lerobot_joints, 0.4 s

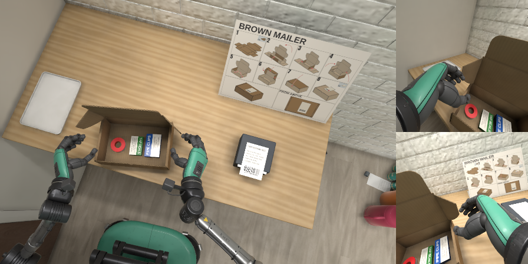R joints 67 65 -73 127 15 -51 127, 551 -122 1012, 47 63 -62, 86 -49 16, 40, tips 16 19 125, 21 74 125, 4 74 125, -13 75 122, -27 77 109. L joints 10 19 -22 141 -23 -85 92, 489 160 1014, 70 -33 -63, -54 -82 -18, 40, tips 15 -19 124, 21 -74 125, 4 -74 125, -13 -75 122, -27 -77 109. Torso joints 257. Base. Camera 381 -216 1874, 25 5 -97, 21 -98 0
{"right_j1.pos": 67.4, "right_j2.pos": 64.7, "right_j3.pos": -72.5, "right_j4.pos": 126.7, "right_j5.pos": 15.4, "right_j6.pos": -51.2, "right_j7.pos": 126.8, "right_grip.pos": 41, "right_thumb_x.pos": 15.5, "right_thumb_y.pos": 19.4, "right_thumb_z.pos": 124.5, "right_index_x.pos": 20.9, "right_index_y.pos": 74.3, "right_index_z.pos": 125.2, "right_middle_x.pos": 3.6, "right_middle_y.pos": 74.1, "right_middle_z.pos": 125.0, "right_ring_x.pos": -12.7, "right_ring_y.pos": 74.9, "right_ring_z.pos": 121.9, "right_little_x.pos": -27.4, "right_little_y.pos": 76.8, "right_little_z.pos": 109.4, "left_j1.pos": 10.5, "left_j2.pos": 18.8, "left_j3.pos": -22.4, "left_j4.pos": 140.6, "left_j5.pos": -23.2, "left_j6.pos": -84.7, "left_j7.pos": 92.3, "left_grip.pos": 42, "left_thumb_x.pos": 15.2, "left_thumb_y.pos": -18.9, "left_thumb_z.pos": 124.4, "left_index_x.pos": 21.3, "left_index_y.pos": -73.9, "left_index_z.pos": 125.0, "left_middle_x.pos": 3.9, "left_middle_y.pos": -74.4, "left_middle_z.pos": 125.2, "left_ring_x.pos": -12.8, "left_ring_y.pos": -74.6, "left_ring_z.pos": 121.5, "left_little_x.pos": -27.4, "left_little_y.pos": -77.0, "left_little_z.pos": 109.0, "t1.pos": 257.1, "forward.pos": 0.0, "left.pos": 0.0, "turn_left.pos": 0.0}

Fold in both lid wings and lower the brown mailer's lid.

{"right_j1.pos": 68.3, "right_j2.pos": 65.5, "right_j3.pos": -72.1, "right_j4.pos": 126.4, "right_j5.pos": 17.7, "right_j6.pos": -50.3, "right_j7.pos": 125.4, "right_grip.pos": 36, "right_thumb_x.pos": 14.5, "right_thumb_y.pos": 23.5, "right_thumb_z.pos": 124.5, "right_index_x.pos": 20.9, "right_index_y.pos": 71.3, "right_index_z.pos": 125.2, "right_middle_x.pos": 3.6, "right_middle_y.pos": 71.1, "right_middle_z.pos": 125.0, "right_ring_x.pos": -12.7, "right_ring_y.pos": 70.4, "right_ring_z.pos": 121.9, "right_little_x.pos": -27.5, "right_little_y.pos": 73.8, "right_little_z.pos": 109.4, "left_j1.pos": 9.8, "left_j2.pos": 20.1, "left_j3.pos": -18.1, "left_j4.pos": 142.2, "left_j5.pos": -18.8, "left_j6.pos": -84.7, "left_j7.pos": 90.3, "left_grip.pos": 36, "left_thumb_x.pos": 15.2, "left_thumb_y.pos": -22.8, "left_thumb_z.pos": 124.4, "left_index_x.pos": 21.3, "left_index_y.pos": -70.9, "left_index_z.pos": 125.0, "left_middle_x.pos": 3.9, "left_middle_y.pos": -70.4, "left_middle_z.pos": 125.2, "left_ring_x.pos": -12.8, "left_ring_y.pos": -70.6, "left_ring_z.pos": 121.5, "left_little_x.pos": -27.4, "left_little_y.pos": -73.0, "left_little_z.pos": 109.0, "t1.pos": 257.1, "forward.pos": 0.2, "left.pos": 0.0, "turn_left.pos": 0.0}
